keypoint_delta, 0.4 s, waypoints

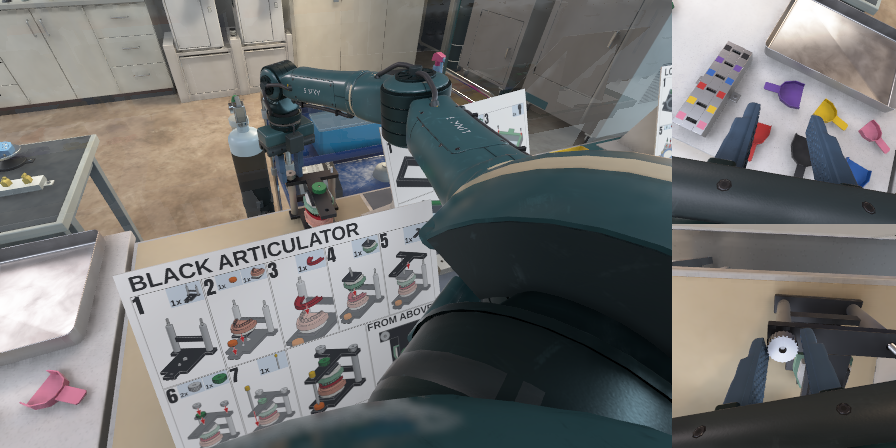R -104 431 626, 0 100 -1, 82 1 57, 31. L -641 278 -38, -39 71 59, 83 0 56, 43. Base. Head -49 43. Camera 1417, 0 69 73, 100 0 0

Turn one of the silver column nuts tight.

R500500499538500480461500523 L500500500 E501500
